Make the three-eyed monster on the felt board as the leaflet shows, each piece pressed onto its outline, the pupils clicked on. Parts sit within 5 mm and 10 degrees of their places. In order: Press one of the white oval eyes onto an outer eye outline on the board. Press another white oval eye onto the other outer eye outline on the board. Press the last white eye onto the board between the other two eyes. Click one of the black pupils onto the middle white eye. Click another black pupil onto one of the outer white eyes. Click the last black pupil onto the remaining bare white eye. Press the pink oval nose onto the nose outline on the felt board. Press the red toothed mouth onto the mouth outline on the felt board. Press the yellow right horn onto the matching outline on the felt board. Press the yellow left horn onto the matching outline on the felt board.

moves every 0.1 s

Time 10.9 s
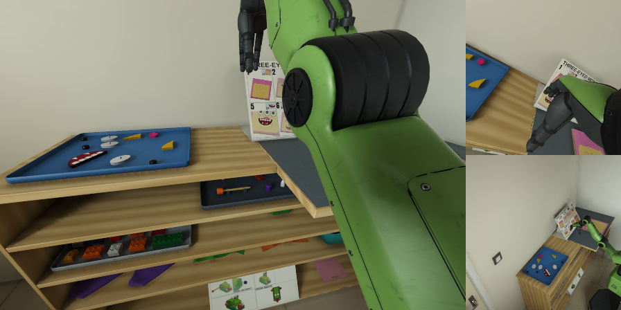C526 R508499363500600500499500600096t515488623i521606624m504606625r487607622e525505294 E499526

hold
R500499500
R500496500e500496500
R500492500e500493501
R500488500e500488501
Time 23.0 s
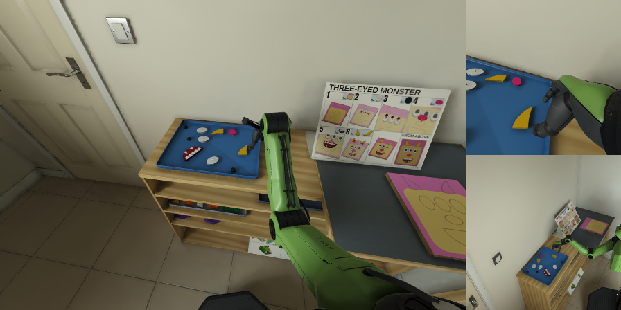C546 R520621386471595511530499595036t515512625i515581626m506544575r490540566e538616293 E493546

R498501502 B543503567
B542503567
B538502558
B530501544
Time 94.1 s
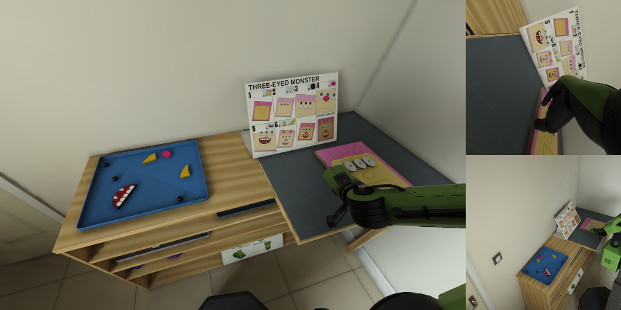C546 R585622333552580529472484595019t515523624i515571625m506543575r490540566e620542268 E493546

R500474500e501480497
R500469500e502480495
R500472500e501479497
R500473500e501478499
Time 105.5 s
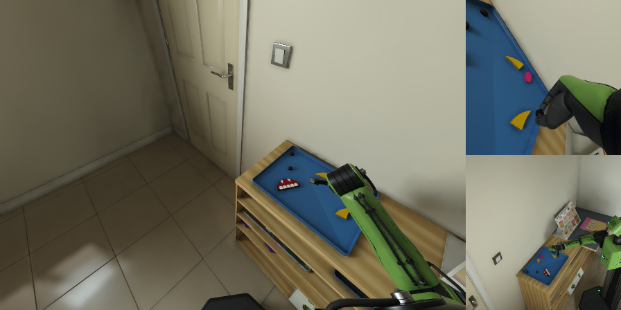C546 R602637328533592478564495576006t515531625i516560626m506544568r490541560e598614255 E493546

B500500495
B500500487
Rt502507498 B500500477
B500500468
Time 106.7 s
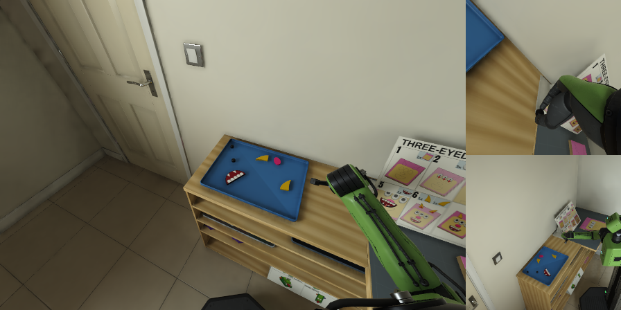C546 R602637328533592478564495576006t516531625i516560626m506544568r490541560e599614254 E493546

B500500415
B500500414
R500500499 B500500414
B500500414
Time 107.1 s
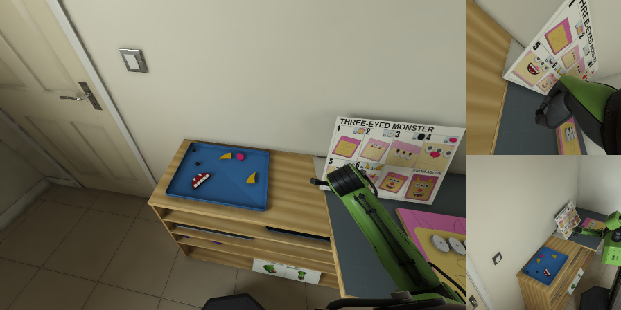C546 R602637328533592478564495576006t516531625i516560626m506544568r490541560e597614257 E493546

B500500417
B500500420
B500500425
B500500431
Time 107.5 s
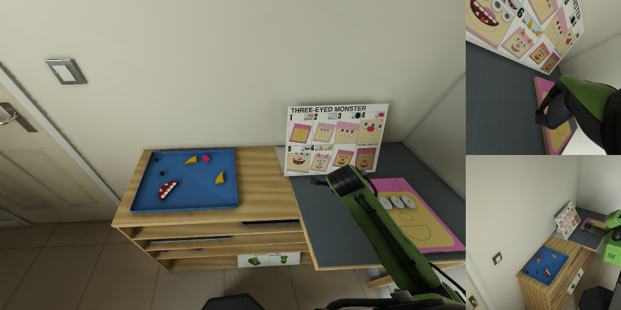C546 R602637328533592478564495576006t516531625i516560626m506544568r490541560e598614257 E493546

B500500437
B500500444
Rt500507499 B500500453
R499499501 B500500462
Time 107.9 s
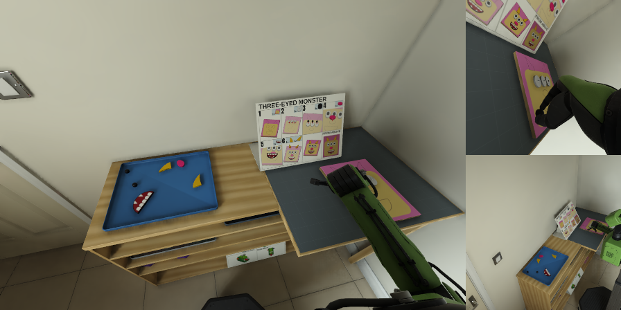C546 R602637328533592478564495576006t516531625i516560626m506544568r490541560e598614256 E493546

B500500470
B500500479
B500500489
R499500501
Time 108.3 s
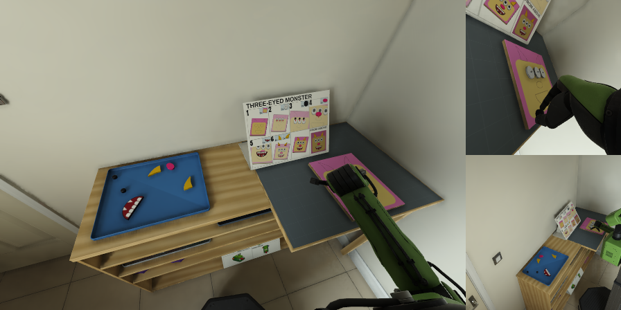C546 R602637328533592478564495576006t515531625i516560626m506544568r490541560e598614255 E493546

R499500501
hold
hold
R501500501
R504500507500500500500
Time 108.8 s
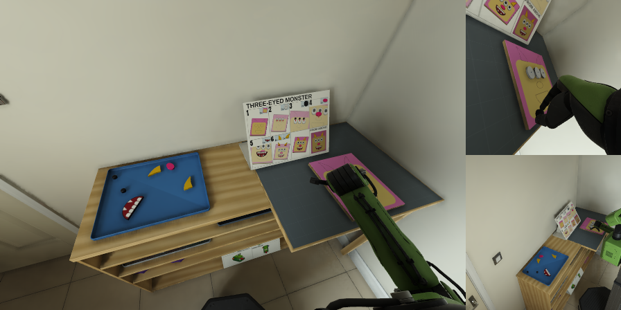C546 R602637328533592478564495577006t515531625i516560626m506544568r490541560e598614255 E493546

R508500515
R514501526
R520501534
R524501539500499501500
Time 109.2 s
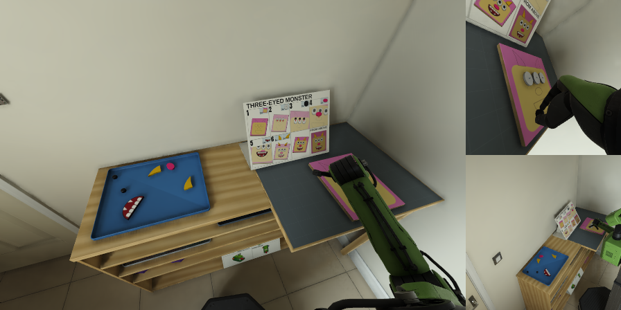C546 R607637338533592478564496577006t515531625i516560626m506544568r490541560e596614262 E493546

R526500541500499501500
R528499541501499502500
R529499540501499502500
R527499537501498502500t501508497
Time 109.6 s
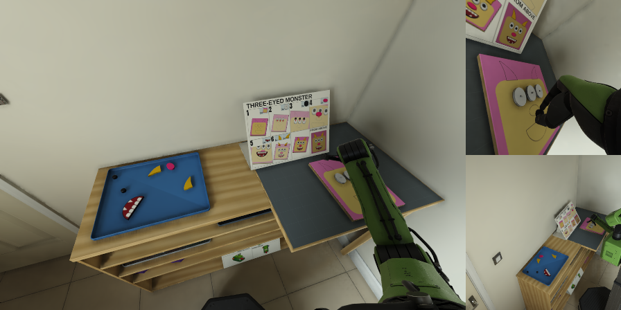C546 R618637354530593477564498577006t515531625i516560626m506544568r490541560e593611275 E493546

R525498534501498502500i501493498m500500499
R519498526r500501499
R513498517501499501500
R506499508m500500499
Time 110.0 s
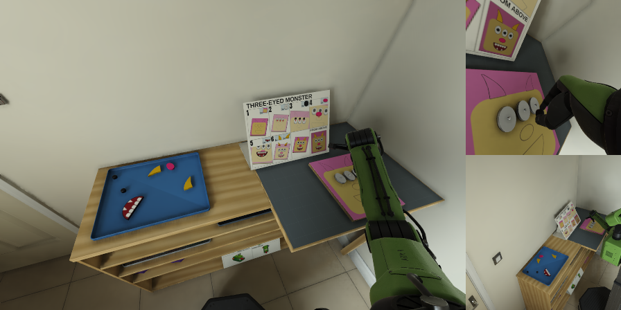C546 R626637365528594478562500578005t516532624i516560626m506544567r490542559e590606284 E493546

Rt500506499i500494499
Rm500500501
Rr500499501
hold
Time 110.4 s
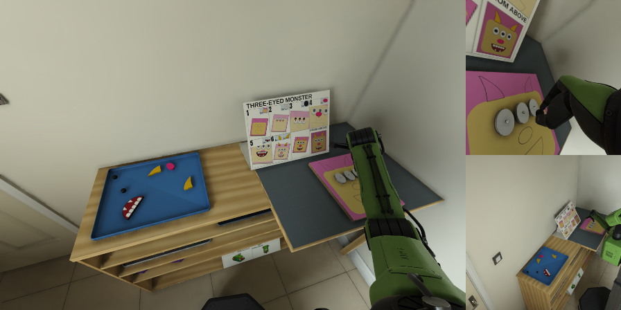C546 R627637366528594479562499578006t515532625i515560627m506544568r490541560e590606285 E493546

hold
R500500501
hold
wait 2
R499509503501498500500
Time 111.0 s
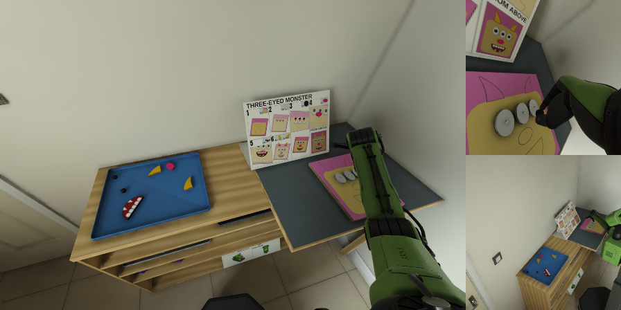C546 R627637366528594479562499579006t515531625i515560627m506544568r490541560e590606285 E493546

R498518506501497501500
R497525506500497501500
R498524504500497501500
R499518501
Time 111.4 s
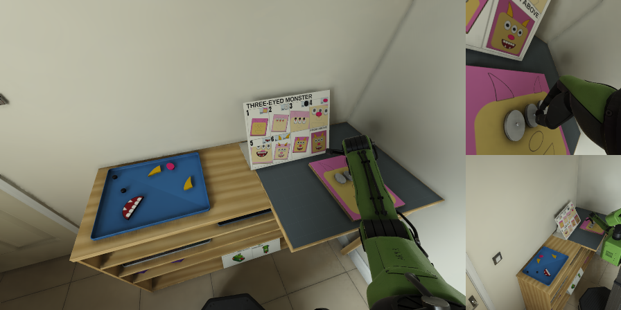C546 R626647368527594481558500581006t515531625i515560627m506544568r490541560e588607285 E493546

R500511500
R500507501501500501500
R499507501
R500505500
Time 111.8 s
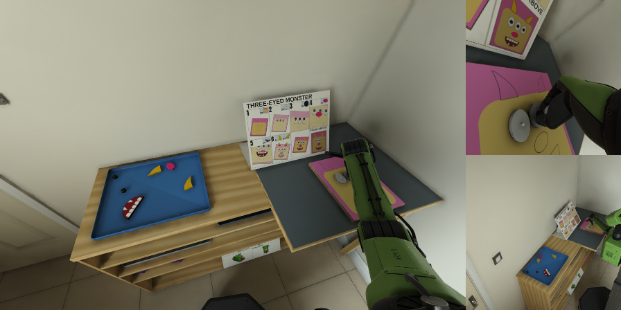C546 R626649369527595481558500581006t515531625i515560626m506544568r490541560e588608285 E493546

hold
hold
R501501500t501505499i501496499
R501500499t500502500i500499500
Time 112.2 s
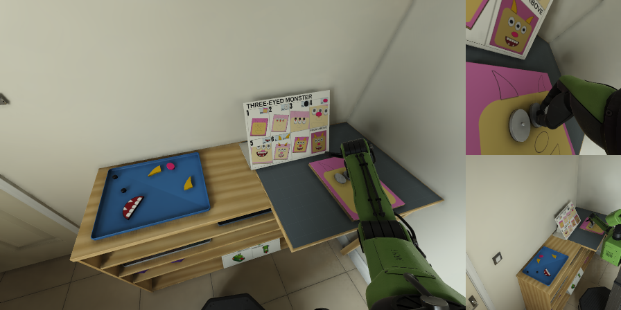C546 R626649369527595482558499581006t515531625i516560627m506544568r490541560e587608285 E493546

Rt500499500i500501500
R501499499500500500500t500498500i500502500
R500496499t500497500i500503500
R500492499500500499500t500496500i499504500
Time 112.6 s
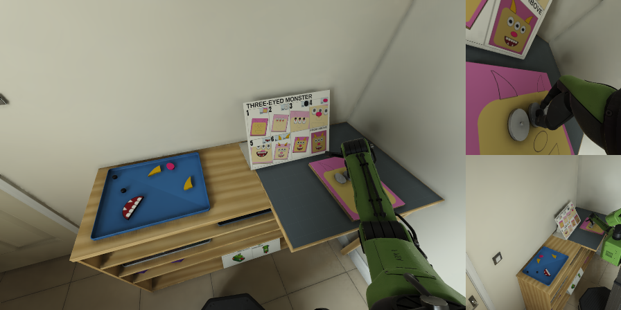C546 R626648368527594481558499581010t515528625i516563627m506544568r490541560e588608284 E493546

R501491499t500495499i499507499m500500502r500499503
R501494499t500498500i499505499r500499504
R500497500i500503499m500500502r500500504
Rt500501500m500500502r500500503
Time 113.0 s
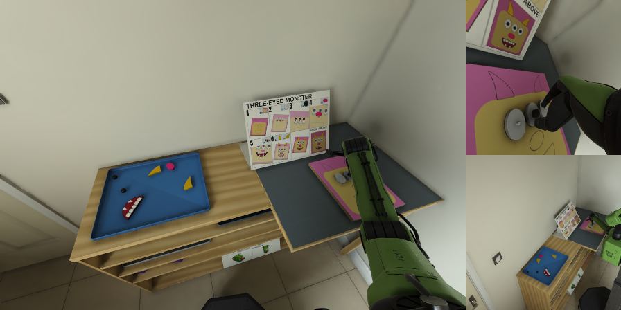C546 R626646368528594481558499581016t515525625i515568626m506544570r490540564e588608284 E493546

Rm500500502
Rm500500502
Rt500505500i500496500m500499503
Rt500506500i500495500
Ri500495500
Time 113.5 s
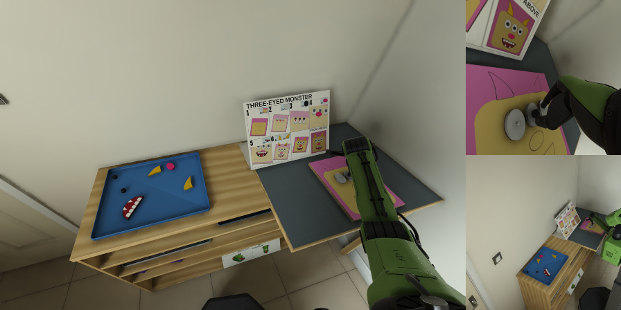C546 R626646368528594481558499581008t515531625i515564626m507543574r490540566e588608284 E493546

Rt500505500i500495500
Rt500505500i500495500
Rt500505500i501494500
Rt500505500i501494500
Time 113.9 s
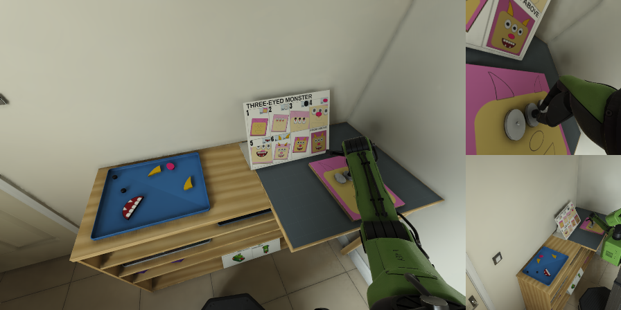C546 R626646368528594481558499581000t515536625i516558626m507543574r490540566e588608284 E493546

Rt500505500i501494500
Rt500505500i501494500
Rt500503500
Rt501506498i501493498m500500499r500500499
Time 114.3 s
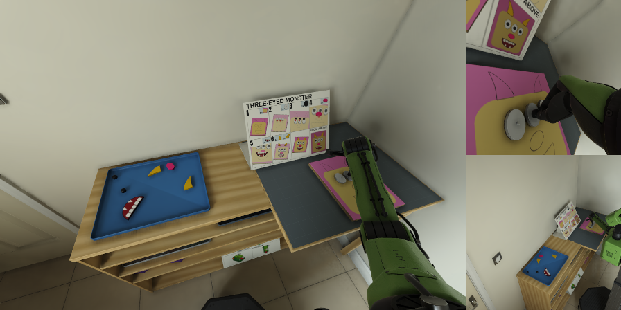C546 R626646368528594481558499581000t515541625i517552626m506543574r490540565e588608284 E493546

Rt501508497i501492497m500500497r500500497
Rt500506498i500494498
Rm500500497r500500497
Rm500500497r500501498
Ri501495498
Rt501505498m500501498r500501499
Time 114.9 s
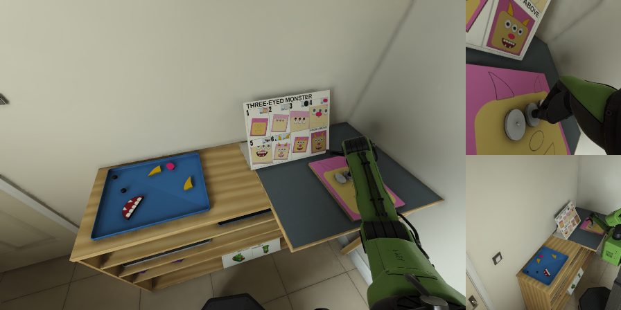C546 R626646368528594481558499581000t515541624i516552626m507543569r490541561e588608284 E493546

R500502500
R500505499i501496499
R500508499t501504499
R502512497t501505498i501494498
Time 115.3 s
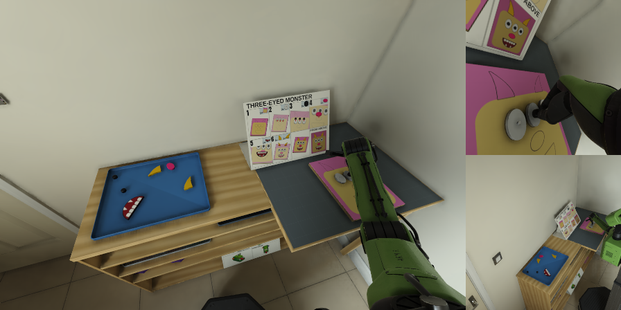C546 R627647368528594482558498581000t514541624i517553626m507544568r490541561e588608284 E493546

R503517497t501506499m500500499r500500499
R504519496i501493498
R505519495t502508498r500500499
Rm500500499
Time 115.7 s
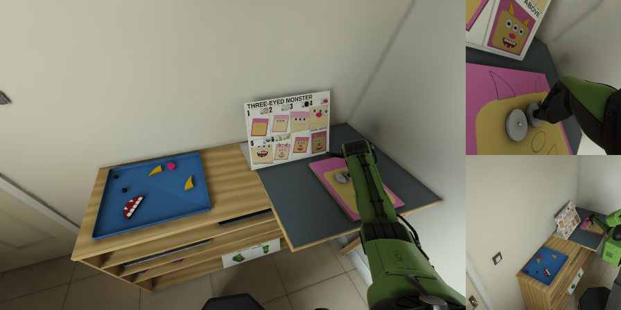C546 R628648369528594484558497582000t513540625i517552626m507544567r490541560e589608285 E493546

R505519495497501501500
hold
hold
R502507497r499500499
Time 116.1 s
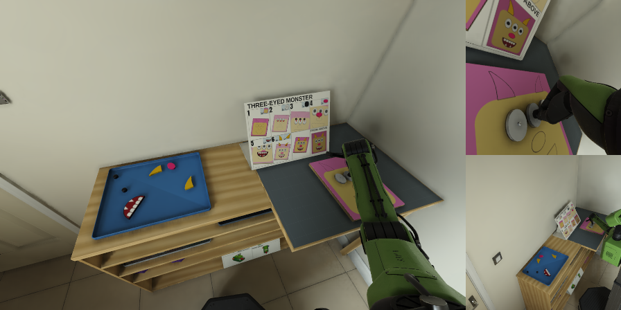C546 R628647369528594483558497581000t513540625i517551626m507544566r490541560e589608285 E493546

R500495499t502502499i500500499m500500502r500500501
R500487500498501500500t501491500i498513501m500499505r500499504
R499479497499501499500t501484500i498517500m500500506r500499506
R491473488500502498500t500485500i498519500m500500506r500499505
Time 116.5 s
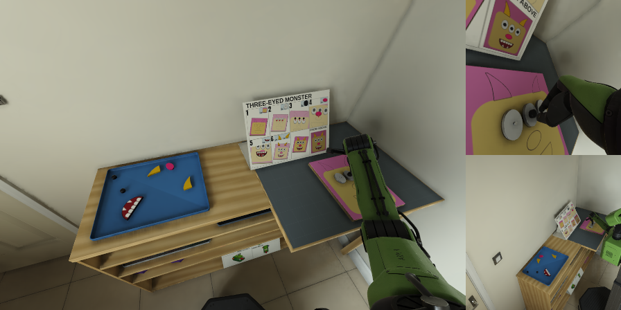C546 R626643368528594480559499581004t515533625i515560627m507543571r490540563e588607284 E493546

R486473478500503497500t500490500
R482480468500504496500i500505499
R480486462501505497500
R477490457501506497500
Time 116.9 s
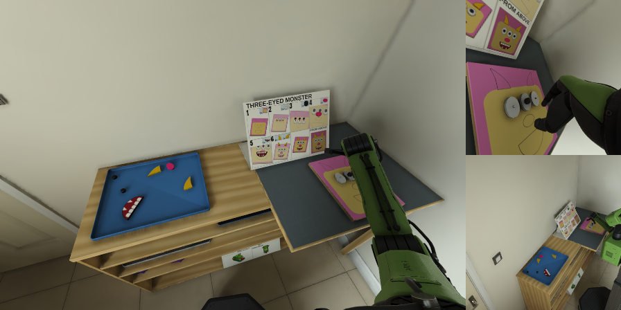C546 R620634356532593480563495577019t515523625i515570625m507544575r490540566e593610275 E493546

R476492455501505497500
R476493454500505497500
R478494456500505498500
R483495465500504498500
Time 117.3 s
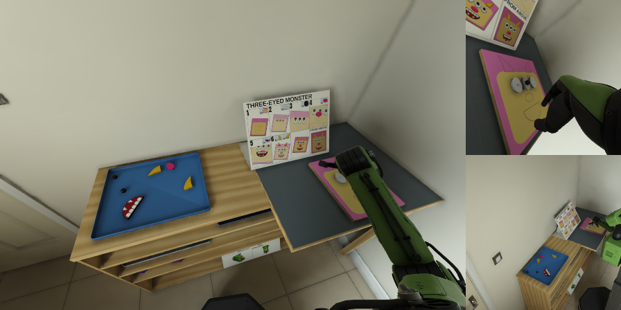C546 R611631340534592480567491573019t515523625i515570625m507544575r490540566e599611263 E493546

R488497476500503499500
R493498488
R497500495
hold
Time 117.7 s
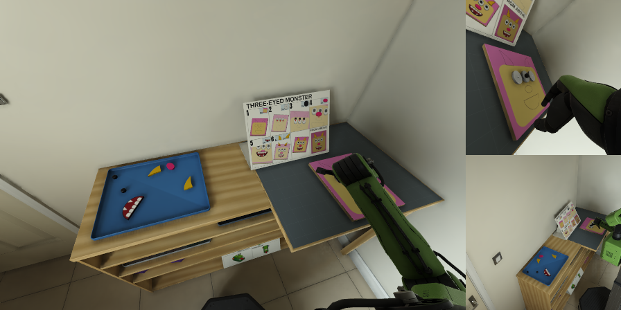C546 R607630331535591479569490571019t515523625i515570625m507544575r490540566e601611259 E493546

hold
R500500501
B500500503
B500500510
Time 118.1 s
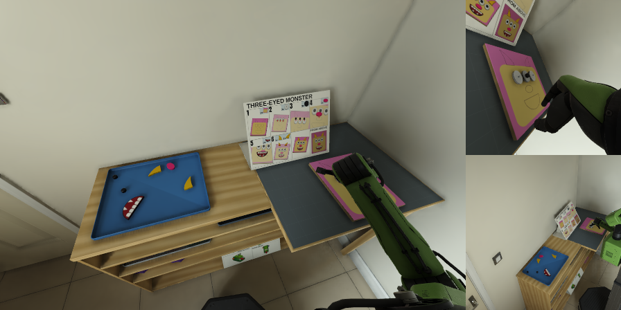C546 R607630332534591479570490571019t515523625i515570625m507544575r490540566e601611259 E493546

B500500518
B500500526
R499499500 B500500534
B500500541
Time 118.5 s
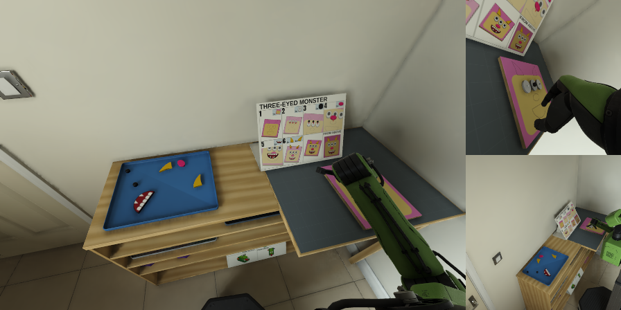C546 R607630332534591479570490571019t515523625i515570625m507544575r490540566e600611259 E493546

B500500548
R499500501 B500500554
B500500560
R499500501500499500500 B500500565
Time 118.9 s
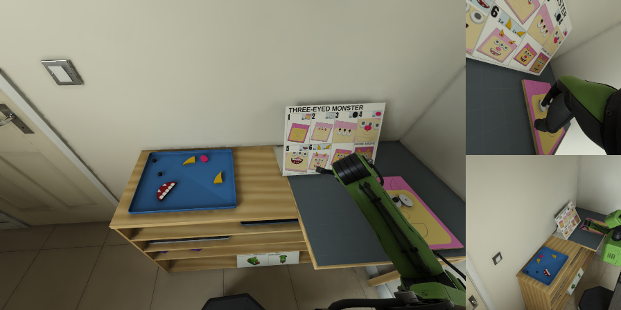C546 R607630332534592479570490571019t515523625i515570625m507544575r490540566e600611259 E493546

B500500571
B500500575
B500500579
B500500582
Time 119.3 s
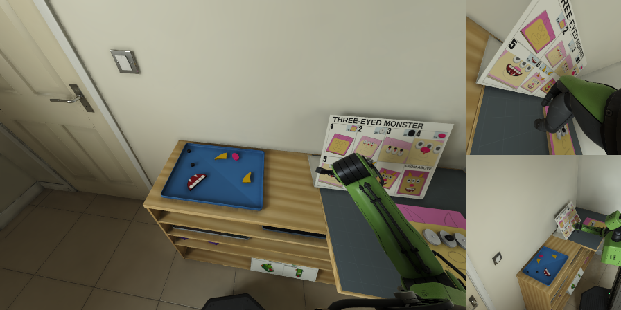C546 R607630332535591479569490572019t515523625i515570625m507544575r490540566e601611256 E493546

B500500586
B500500587
B500500589
B500500589
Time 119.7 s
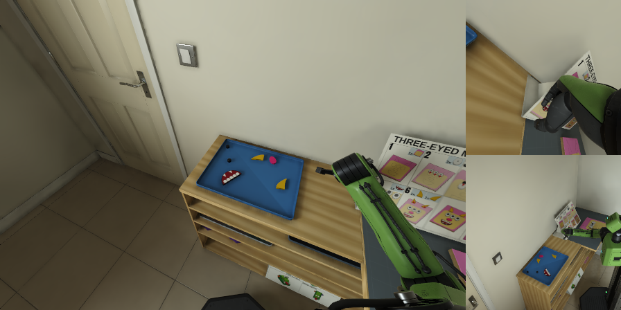C546 R607630332535591479569490572019t515523625i515570625m507544575r490540566e602611256 E493546

B500500590
B500500589
B500500588
B500500585
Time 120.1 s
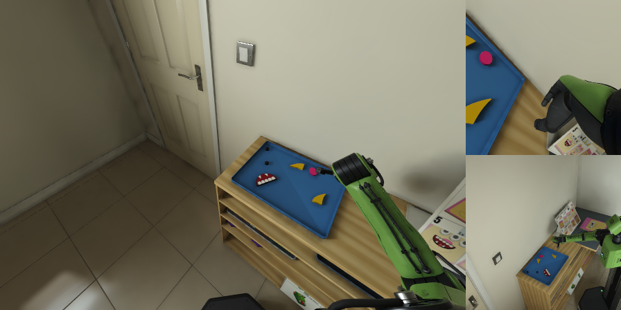C546 R607630332535591479569490572019t515523625i515570625m507544575r490540566e602611256 E493546

B500500582
B500500579
B500500575
B500500570
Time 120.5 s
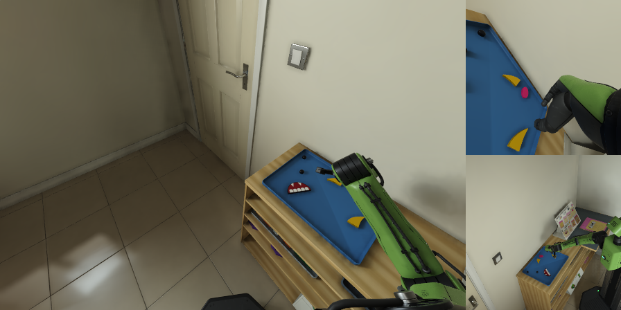C546 R607630332535591479569490572019t515523625i515570625m507544575r490540566e601611257 E493546

B500500565
B500500560
B500500554
R500500499 B500500547
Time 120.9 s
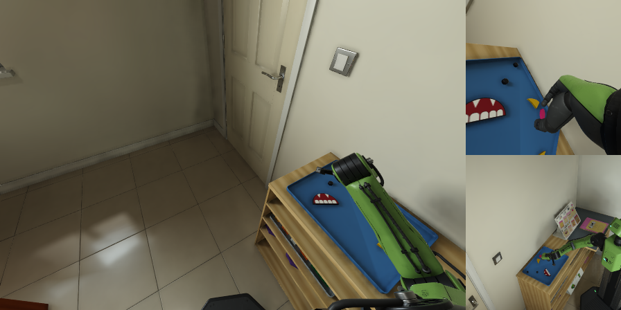C546 R607630332535591479569490572019t515523625i515570625m507544575r490540566e601611257 E493546

B500500540
B500500533
B500500525
B500500517
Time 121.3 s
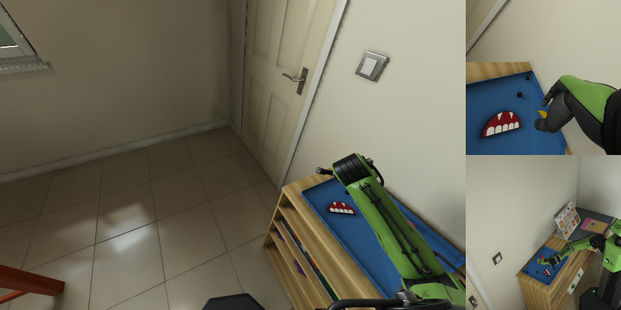C546 R607630332535591479569490572019t515523625i515570625m507544575r490540566e601611258 E493546

R501500499500501500500 B500500510
hold
hold
hold
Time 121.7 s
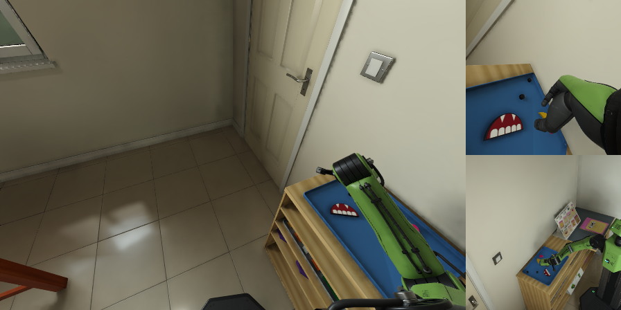C546 R607630331535591479570490571019t515523625i515570625m507544575r490540566e601611259 E493546

R505502508
R510505517500500501500
R518509528500500502500
R524511536500500503500
